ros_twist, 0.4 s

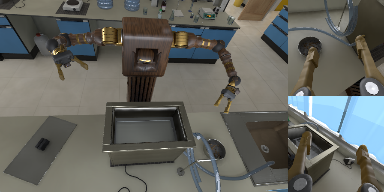R 419 -374 599, 79 60 -8, 61 -80 -1, 100. L 459 496 327, 72 -49 -49, -29 -85 44, 83. Camera 930 -139 1080, -60 13 -79, 8 99 10

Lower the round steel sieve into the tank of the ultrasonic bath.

right_twist: {linear: {x: 0.000, y: 0.000, z: 0.000}, angular: {x: 0.00, y: 0.00, z: 0.00}}
right_gripper: {position: 0.100}
left_twist: {linear: {x: 0.077, y: 0.069, z: -0.086}, angular: {x: 0.13, y: 0.22, z: 0.45}}
left_gripper: {position: 0.067}
